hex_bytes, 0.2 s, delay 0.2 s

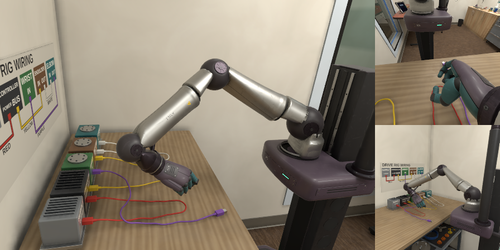R 13 478 685, 13 84 53, 97 1 -26, 15, tips 17 26 107, 18 67 108, 7 44 74, -10 40 66, -22 39 59. Base. Camera 1380, 3 37 93, 100 -7 0

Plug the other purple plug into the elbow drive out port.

8459A484466B80BA6DD7B800800800800800800800800800800800800800800800800800800
